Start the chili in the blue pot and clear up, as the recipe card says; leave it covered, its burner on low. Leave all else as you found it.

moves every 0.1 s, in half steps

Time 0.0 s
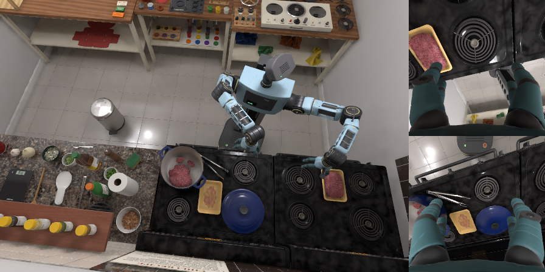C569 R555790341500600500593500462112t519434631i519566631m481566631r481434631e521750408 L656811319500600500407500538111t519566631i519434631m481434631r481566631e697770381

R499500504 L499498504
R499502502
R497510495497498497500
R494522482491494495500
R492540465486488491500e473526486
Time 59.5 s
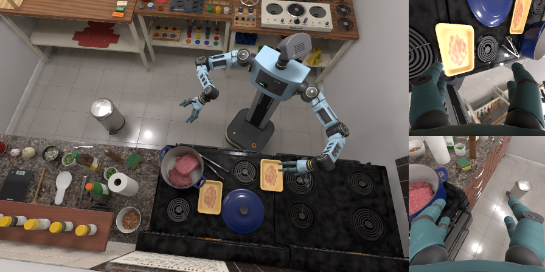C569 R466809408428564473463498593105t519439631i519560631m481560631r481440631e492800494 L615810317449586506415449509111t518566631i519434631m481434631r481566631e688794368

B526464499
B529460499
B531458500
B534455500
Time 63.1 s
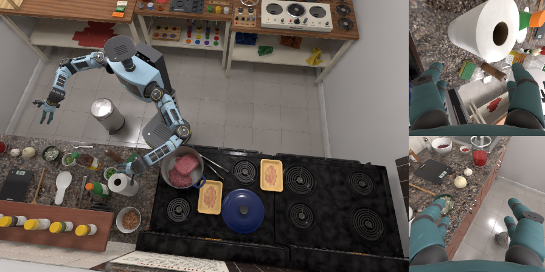C569 R240810408428564473464498593105t519439631i519560631m481560631r481440631e268800494 L389810315449586506415449510111t518566631i519434631m481434631r481566631e462794366

B505492500
hold
R503498503
hold
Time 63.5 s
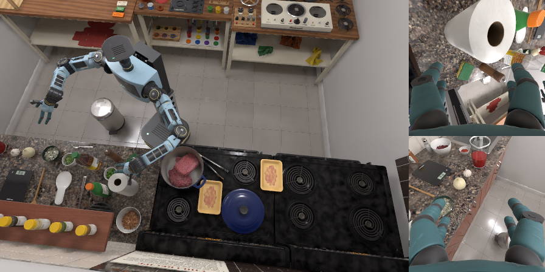C569 R238810409428564473464498593105t519439631i519560631m481560631r481440631e265800494 L386810316449586506415449510111t518566631i519434631m481434631r481566631e460794366

hold
hold
hold
hold
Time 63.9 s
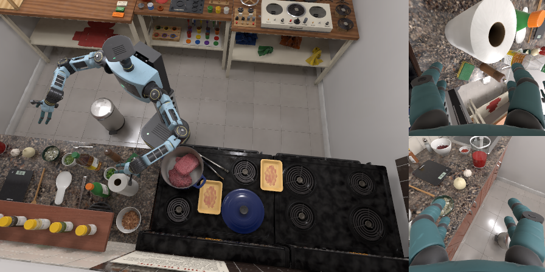C569 R238809408428564474464498593105t519439631i519560631m481560631r481440631e265800494 L387810315449586506415449510111t518566631i519434631m481434631r481566631e460794366

hold
hold
R510510485500496500500
R518524463501492498500
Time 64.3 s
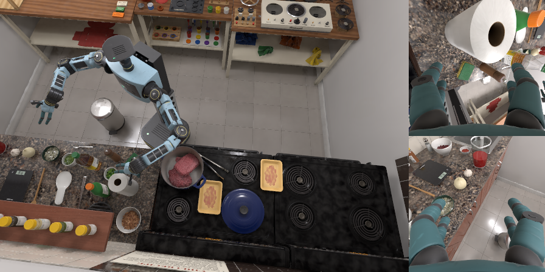C569 R239810407428564473463498593105t519439631i519560631m481560631r481440631e265800494 L387810316449586506415449510111t518566631i519434631m481434631r481566631e460794366

R530542432500486497500
R539556408501482496500
R546566393501480496500
R549570387501478496500
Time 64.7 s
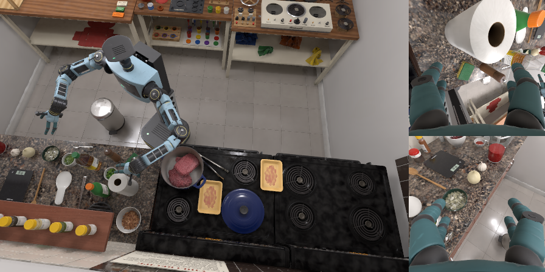C569 R245820391433566467454498589105t519439631i519560631m481560631r481440631e267804484 L387810315449586506415449510111t518566631i519434631m481434631r481566631e460794366

R551568387501478496500
R551568387501476496500e532514420
R551568387501476496500e534504421
R549570387499476494500e539502421
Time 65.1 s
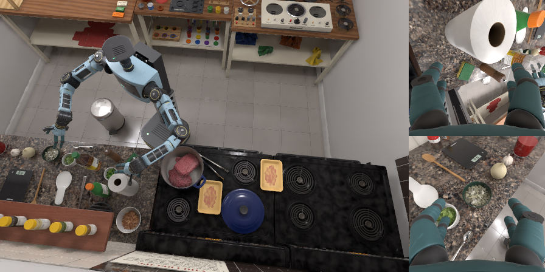C569 R254832371440569460443498582105t519439631i519560631m481560631r481440631e273806470 L387810315449586506415449509111t518566631i519434631m481434631r481566631e460794366

R549570387499476494500e543494419
R548568392499478494500e552496418
R541556409500480497500
R532540433498484496500
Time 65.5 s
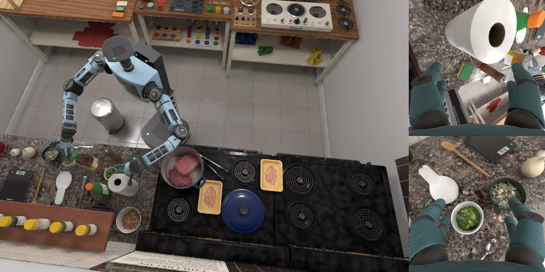C569 R261843352447571454433499575105t519439631i519560631m481560631r481440631e281806456 L387810315449586506415449509111t518566631i519434631m481434631r481566631e460794366

R519522461
hold
hold
hold
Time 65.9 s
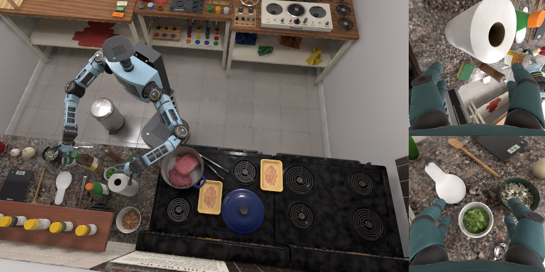C569 R263845349449571451431500573105t519439631i519560631m481560631r481440631e284806452 L387810315449586506415449510111t518566631i519434631m481434631r481566631e460794366

hold
R505524504e503498497
R507548504499500502500e505504497
R507568504e511512493
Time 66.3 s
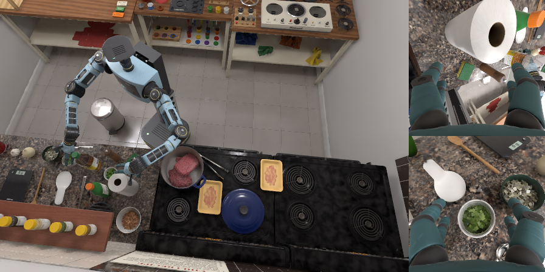C569 R264850349449570451431500572105t519439631i519560631m481560631r481440631e284806452 L387810315449586506415449509111t518566631i519434631m481434631r481566631e460794366

R505572504e514514493
R503566505e512510492
R502558504
R501542506
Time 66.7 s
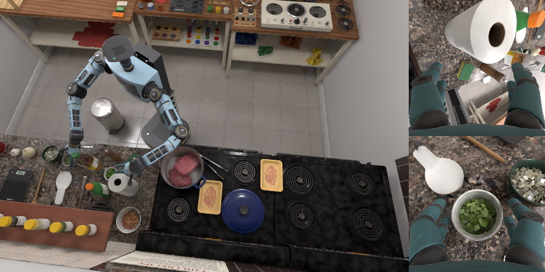C569 R264862349448570451431500573105t519439631i519560631m481560631r481440631e286808451 L387810315449586506415449509111t518566631i519434631m481434631r481566631e460794366

R499528504
hold
R500504503
hold
Rt500505500i500495500m500495500r500504500
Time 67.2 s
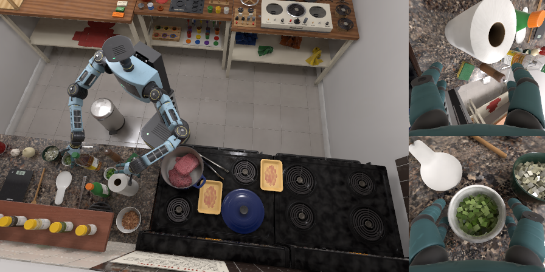C569 R264864349448570451431500572104t519440631i519560631m481560631r481440631e287810451 L387810315449586506415449509111t518566631i519434631m481434631r481566631e460794366

hold
Rt500505500r500504500
Rt500505500i500496500m500496500r500504500
Rt500505500i500496500m500496500r500504500
Rt500505500i500496500m500496500r500504500
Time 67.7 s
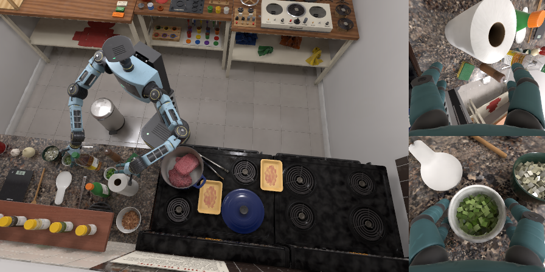C569 R264864349449570451431500572090t519448631i519554631m481554631r481446631e287810451 L387810315449586506415449509111t518566631i519434631m481434631r481566631e460794366

Rt500505500i500496500m500496500r500504500
Rt500505500i500496500m500496500r500504500
Rt500500499i500496500m500495500r500504500
Rt500499500i500501500r500504500
Rm500495500r500504500
Rm500501500r500504500
Rt500508501i500490501m500491501r500508501
Rt500520499i500471499m500473498r500526498
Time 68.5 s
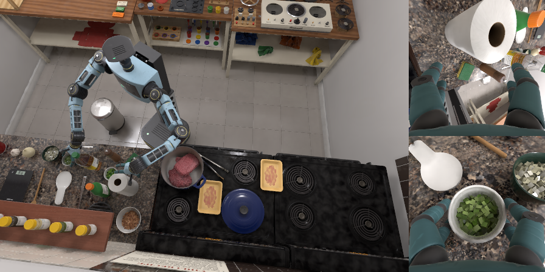C569 R264864349448570451431500572084t519451631i519551631m481548631r481453631e287810451 L387810315449586506415449509111t518566631i519434631m481434631r481566631e460794366

Rt500530497i500455493m500456492r500542492
Rt500532495i500453491m500453489r500546489
hold
hold
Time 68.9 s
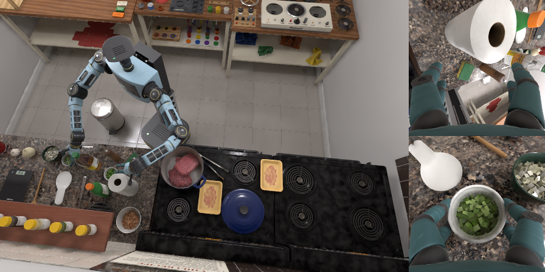C569 R264864349449570451431500572079t519453631i519548631m481546631r481455631e287810451 L387810315449586506415449509111t518566631i519434631m481434631r481566631e460794366

hold
hold
hold
R501490506 L481480508496502499500t500495500i500506500m500505500r500495500
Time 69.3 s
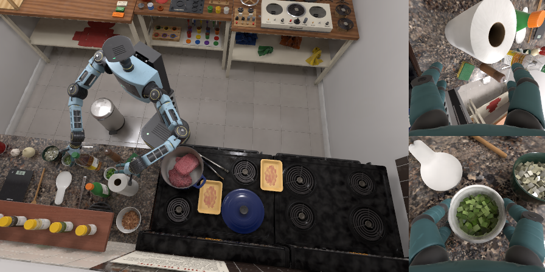C569 R264864349449570451431500572079t519453631i519548631m481546631r481455631e287810451 L387810315449586506415449509111t518566631i519434631m481434631r481566631e460794366

R501480506500500500500 L460458511493506499500
R499460504 L429432514487510497500t500496500r500495500
R499444504 L404420517481514495500t500498500i500504501m500504501r500496501
R499436504 L381426513474520494500t500491502i500515503m500514503r500486503
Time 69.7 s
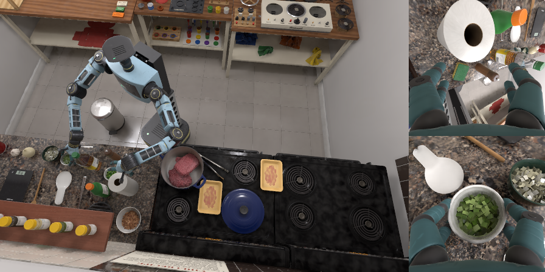C569 R264859349449571451431500572079t519453631i519548631m481546631r481455631e285808451 L377801317451587503415451517104t518561631i519440631m481439631r481560631e451792362

R499442504 L366444509467524493500t500497500i500506501m500505501r500495501
R500458503500500500500 L359470501459528493500t500493502i500512502m500512502r500488502
L361494499455530492500t500504499i500492498m500494498r500507498
L376522499457530493500
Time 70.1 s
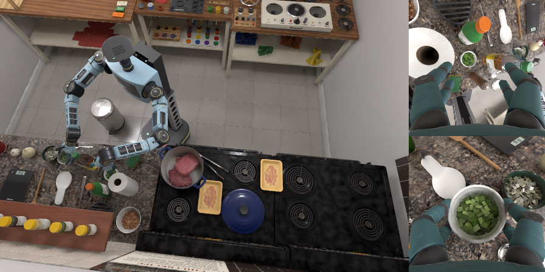C569 R264852349449571451431500572079t519453631i519548631m481546631r481455631e284805452 L354795316455589492417461540089t518555633i519450633m481448633r481551633e432788358

L398548504459530493500t500505498
L431580511461528494500
L459608518464526494500
L483634520465524495500
